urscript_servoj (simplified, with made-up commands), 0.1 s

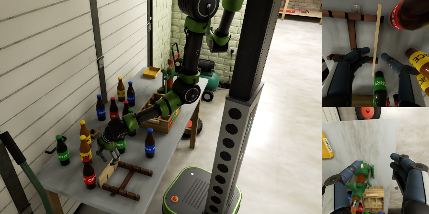R joints 52 15 82 36 -80 113, 446 -579 243, 0 0 -100, -97 -24 0, 68, tips 0 -43 145, 12 42 147, -12 42 147. L joints 58 -3 81 36 -54 118, 331 528 110, 0 0 -100, 98 20 0, 25, tips 0 21 145, 12 -21 146, -12 -20 147. Torso joints 837. Base. Camera -341 1167 1040, 43 -71 -56, -85 -53 2
right: servoj([0.9009, 0.2614, 1.4226, 0.6340, -1.3892, 1.9796])
right: rq_move(118)
right: set_thumb([0.000, -0.043, 0.145])
right: set_index([0.012, 0.042, 0.147])
right: set_middle([-0.012, 0.042, 0.147])
left: servoj([1.0199, -0.0502, 1.4103, 0.6198, -0.9473, 2.0565])
left: rq_move(205)
left: set_thumb([0.000, 0.021, 0.145])
left: set_index([0.012, -0.021, 0.146])
left: set_middle([-0.012, -0.020, 0.147])
set_torso([0.837])
set_base([0.000, 0.000, 0.0000])

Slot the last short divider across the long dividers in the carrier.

right: rq_move(117)
left: servoj([1.0217, -0.0318, 1.3210, 0.6550, -0.8859, 1.9968])
left: rq_move(221)
left: set_thumb([0.000, 0.017, 0.145])
left: set_index([0.012, -0.017, 0.146])
left: set_middle([-0.012, -0.014, 0.146])
